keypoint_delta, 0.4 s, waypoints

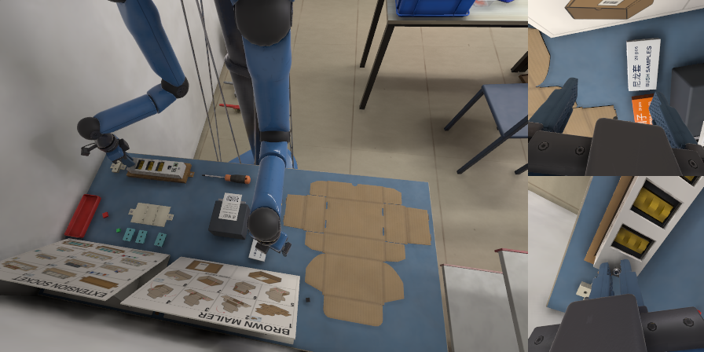R -637 859 517, 0 100 0, 48 0 -88, 14. L -60 814 168, 0 100 0, -87 0 50, 94. Base. Camera 921, -9 89 44, 99 10 0

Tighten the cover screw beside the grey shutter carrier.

R500500500503500496498500504 B500500500
